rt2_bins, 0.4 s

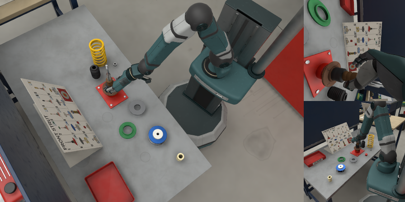R 448 -349 154, 0 -64 -77, 100 1 0, 60, tips 15 9 124, 21 84 126, 4 85 126. Base. Camera 825 138 1372, -33 -21 -92, -64 77 6

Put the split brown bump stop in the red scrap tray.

0 128 112 122 127 127 122 95 128 128 128 128 128 128 128 128 128 128 128 128
